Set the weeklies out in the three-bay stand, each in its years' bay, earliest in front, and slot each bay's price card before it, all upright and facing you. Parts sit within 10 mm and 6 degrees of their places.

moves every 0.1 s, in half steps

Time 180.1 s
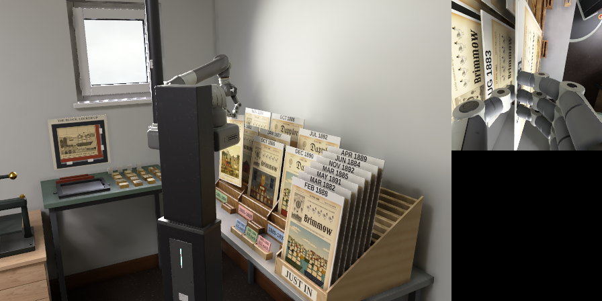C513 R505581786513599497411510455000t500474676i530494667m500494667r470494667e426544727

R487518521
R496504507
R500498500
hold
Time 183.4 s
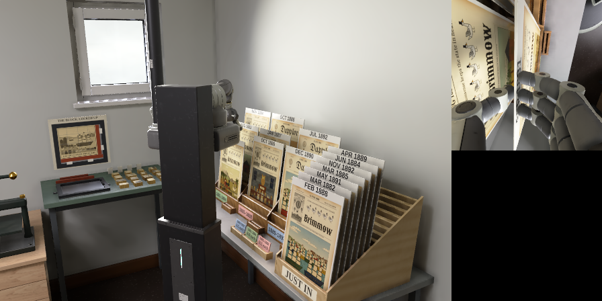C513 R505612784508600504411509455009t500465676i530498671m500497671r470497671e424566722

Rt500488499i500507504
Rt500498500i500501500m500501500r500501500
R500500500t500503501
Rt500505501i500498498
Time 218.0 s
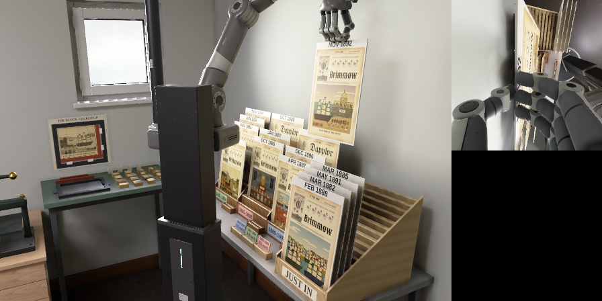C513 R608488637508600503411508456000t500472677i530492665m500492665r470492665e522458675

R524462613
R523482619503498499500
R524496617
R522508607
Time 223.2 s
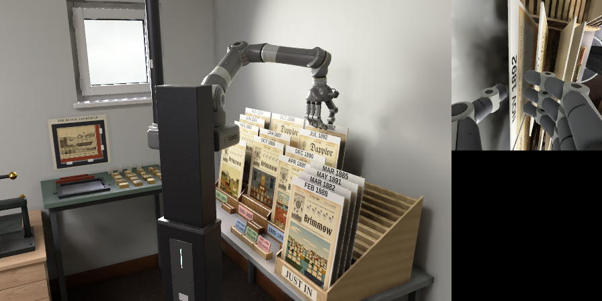C513 R604576673508600504411509455029t500454676i530506675m500506675r470506675e518499727

hold
Rt500505500i500497498m500497498r500497498
Rt500503500
hold
hold
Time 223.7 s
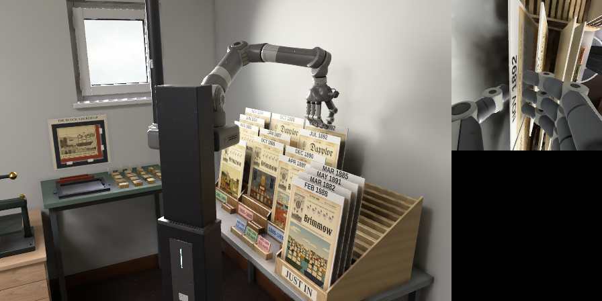C513 R604576673508600504411509455019t500460676i530502672m500502672r470502672e518499727

R502482501
R504462502
R502448492
R500442478
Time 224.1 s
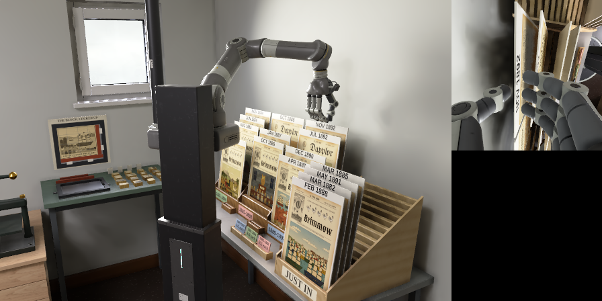C513 R604567672509600504411510455018t500461676i530502672m500502672r470502672e517495725

R495438446e511462470
R493442416e521454457
R489460392
R488484380500500500500
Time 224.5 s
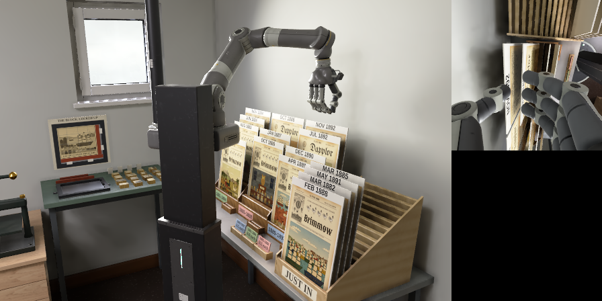C513 R603557655508600505411510455018t500461676i530502672m500502672r470502672e521485715

R488506376
R487520377
R487530377
R487534379
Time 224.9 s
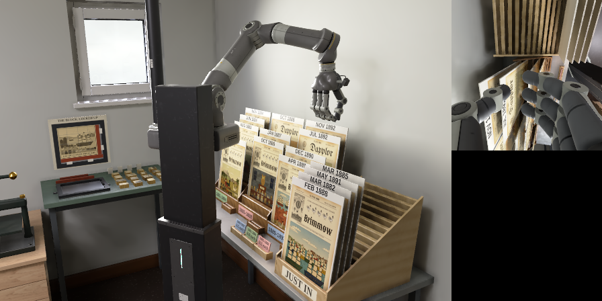C513 R600561625508600505411510455018t500461676i530502672m500502672r470502672e533479701

R486540381
R487546384
R487552386e565518428
R486558390
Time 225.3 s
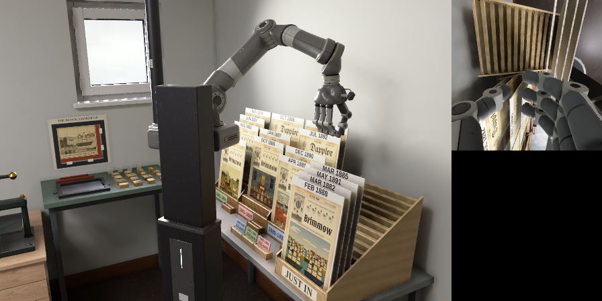C513 R597572599508600505411510455018t500461676i530502672m500502672r470502672e547480684

R486570399
R485578410497500501500
R485580432
R488576456
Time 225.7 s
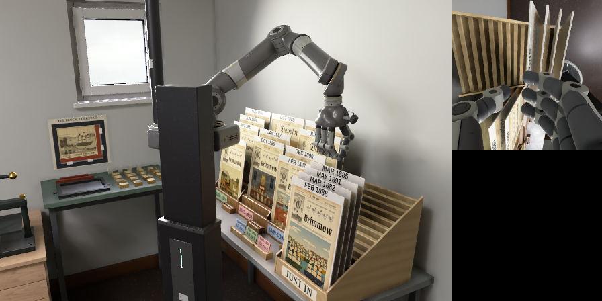C513 R593589581507600505411509455018t500461676i530502672m500502672r470502672e559487668

R492564480
R494550495
R496538500
R497526501
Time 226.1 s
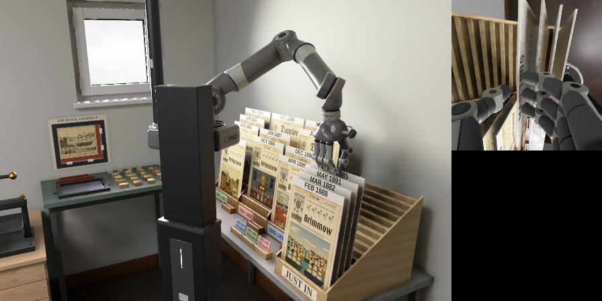C513 R592599579508600505411509455018t500461676i530502672m500502672r470502672e564492665

R499514502
hold
hold
R500500500
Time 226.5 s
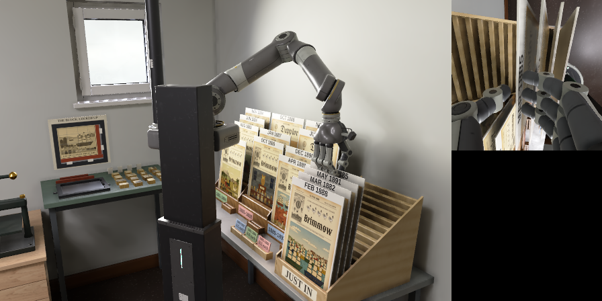C513 R592600580508600504411509455018t500461676i530502672m500502672r470502672e564493665

Rt500510500i500493494m500493494r500493494
Rt500519499i500485491m500485491r500485491
Rt500525495i500486491m500486491r500486491
Rt500525494i500487491m500487491r500487491
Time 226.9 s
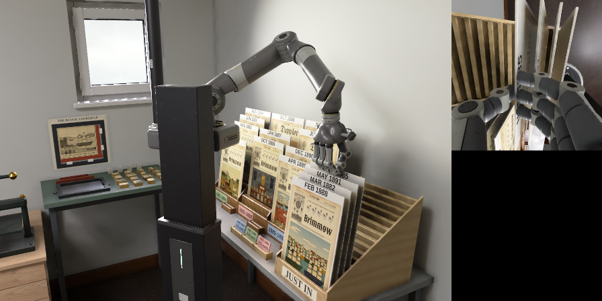C513 R592600579508600504411509455000t500472676i530493667m500493667r470493667e564493665

Rt500526490i500486490m500486490r500486490
Rt500527489
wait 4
R504480502
R507460504
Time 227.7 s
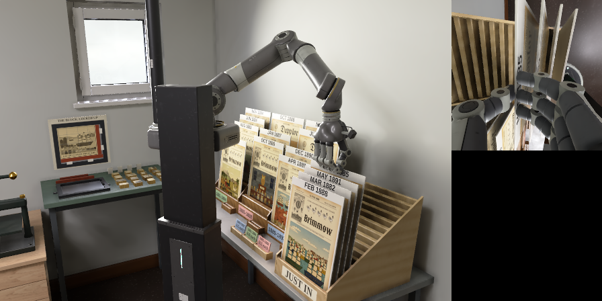C513 R593597580508600504411509455000t500473676i530493667m500493666r470493666e564493665

R507444504e485480513
R505434503
R508422506
R510416507
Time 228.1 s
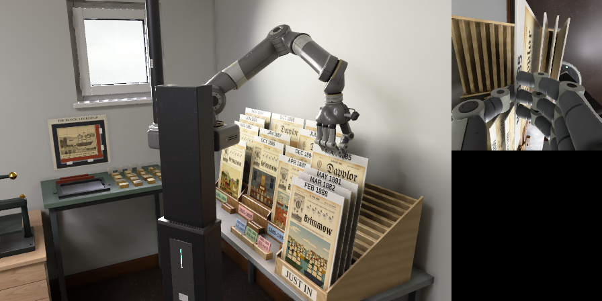C513 R594582581508600504411509455000t500473676i530493666m500493666r470493666e559487668

R504416518
R495422533
R483428561
R472436587
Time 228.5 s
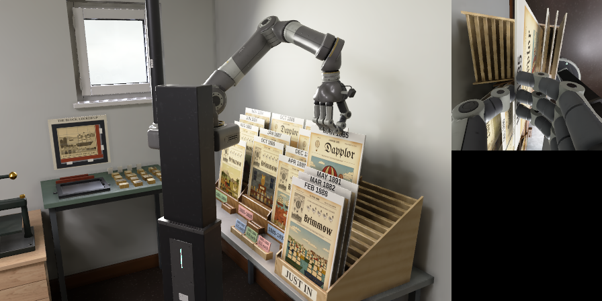C513 R593567588508600504411509455000t500473676i530493666m500493666r470493666e549478675

R464456603e437486591
R459474609502500501500e439502599
R458490611502500501500e432506596
R454502611e425510592
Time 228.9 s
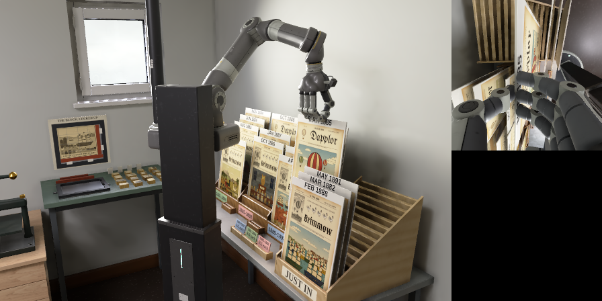C513 R584560614509599504411510455000t500473676i530493666m500493666r470493666e534476696

R450508614e420520592
R448512617
R450516618
R451520616
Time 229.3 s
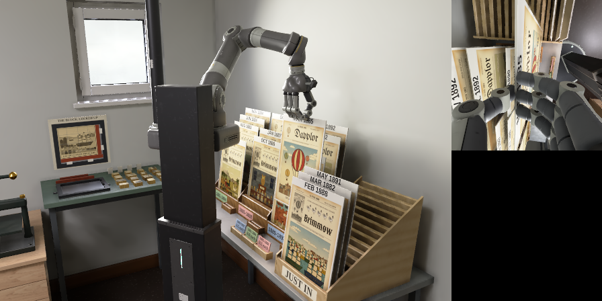C513 R572563640509600504411510455000t500473676i530493666m500493666r470493666e514483717

R449522615
R449522615
R451524616
R451526616
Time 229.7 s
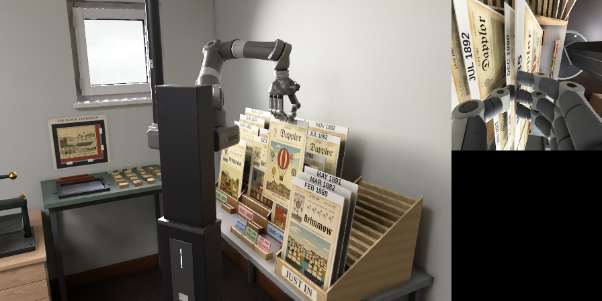C513 R563567662509600504411510455000t500473676i530493666m500493666r470493666e490496733

R451526616
R449528615
R449528615
R451528616500500500500
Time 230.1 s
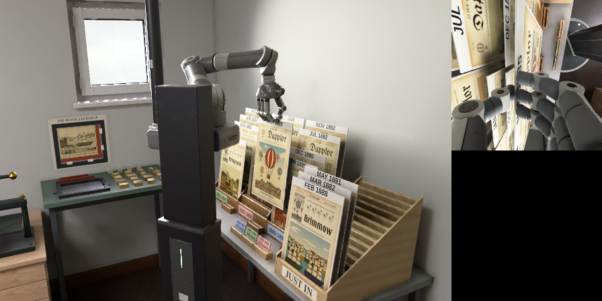C513 R550574691509600503411510456000t500473676i530493666m500493666r470493666e463514738

R451526616498498499500
R449526615495498497500
R451526607495500497500
R458526598496500496500
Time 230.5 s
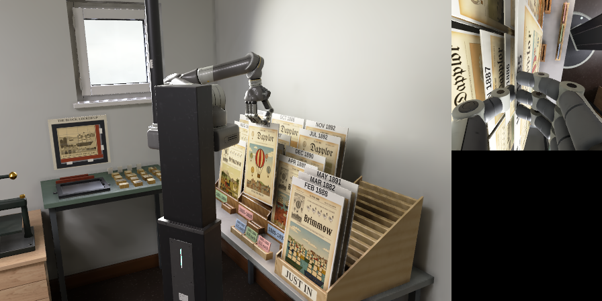C513 R541579712511599499411510455000t500473676i530493666m500493666r470493666e440534735

R469524576
R479520552500500500500
R488514528
hold
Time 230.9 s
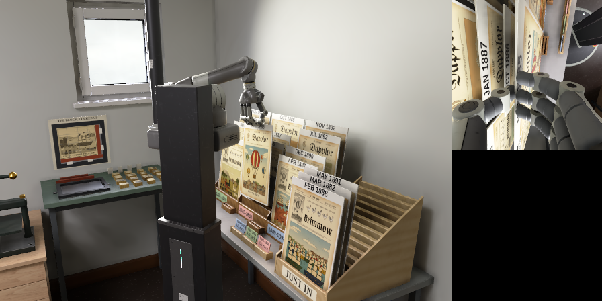C513 R535583725513599498411510455000t500473676i530493666m500493666r470493666e432544731

hold
hold
hold
hold
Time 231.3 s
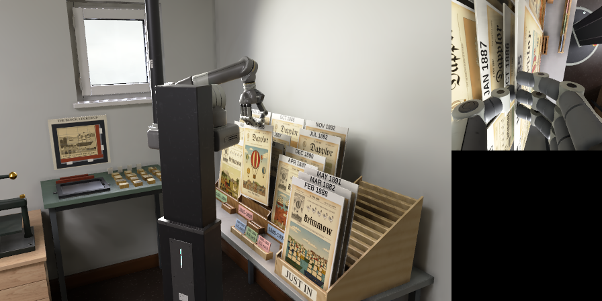C513 R535583725513599498411510455000t500473676i530493666m500493666r470493666e432544731

R500518500
R500536500
R499536502
R497524505501500498500
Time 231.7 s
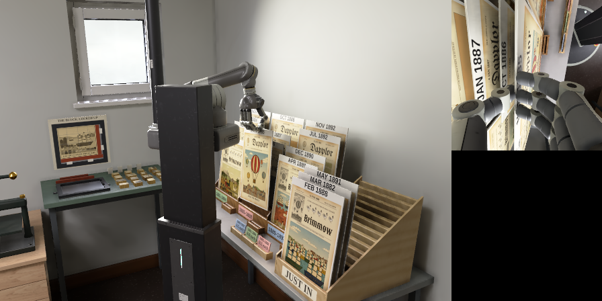C513 R535590725513599498411511455000t500473676i530493666m500493666r470493666e432549731

R496512513502500496500
R496504518502498496500
R500508513
R508514506501500498500
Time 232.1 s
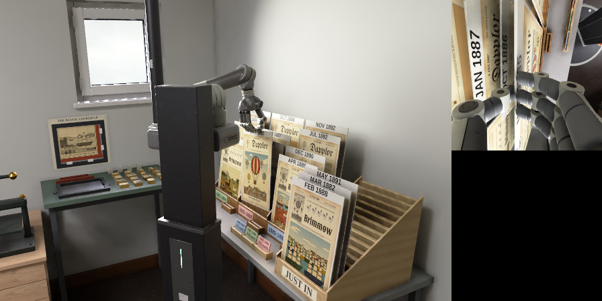C513 R535592728515599499412513454000t500473676i530493666m500493666r470493666e431554729

R512522499503500499500
R510524494504500500500
R508528488504500500500
R505530485504500502500
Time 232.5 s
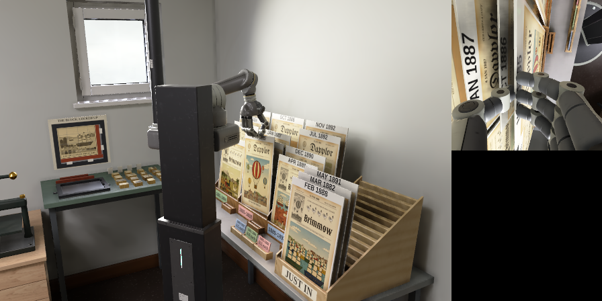C513 R537598727515599501412514454000t500473676i530493666m500493666r470493666e432559730

R502530483505500503500
R498530481504502502500
R493526479503502504500
R488526479502500505500
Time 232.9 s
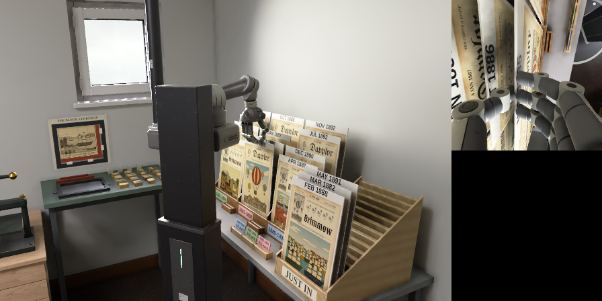C513 R536605723512599503411512455000t500473676i530493666m500493666r470493666e433562729

R490524479502500505500
R490524479500500504500
R489522481500500504500
R492520485500500504500
